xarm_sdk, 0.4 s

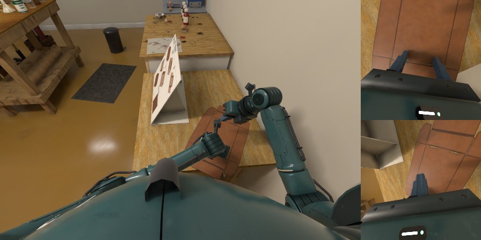R 496 -219 125, 39 29 -87, -1 -95 -32, 0. L 418 -177 20, 41 -26 -88, -55 -84 -1, 65. Base. Head -5 50. Camera 106 -6 605, 64 -5 -77, -8 -100 0
right.set_servo_cartesian([495.8, -219.4, 125.4, -159.6, -21.8, -8.2])
right.set_gripper_position(0)
left.set_servo_cartesian([418.3, -177.3, 19.7, -179.5, -28.9, -33.3])
left.set_gripper_position(500)
base.move(0.0, 0.0, 0.0)
head.move(-4.7, 50.4)

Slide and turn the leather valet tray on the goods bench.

right.set_servo_cartesian([495.8, -219.3, 125.3, -159.6, -21.8, -8.2])
left.set_servo_cartesian([417.8, -176.4, 8.5, -179.5, -29.0, -33.4])
base.move(-0.1, 0.2, 0.0)
